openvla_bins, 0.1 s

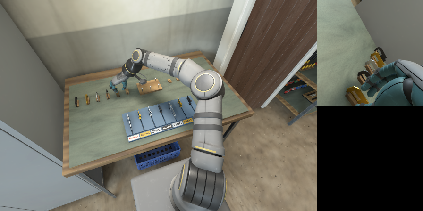R -192 -82 775, -14 43 89, -94 22 -26, 20, tips 13 23 105, 20 55 105, 5 56 105. Base. Camera 623, 0 -61 -79

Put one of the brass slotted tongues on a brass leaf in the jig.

127 127 128 128 128 128 65 128 128 128 128 128 128 128 128 128 128 128 128
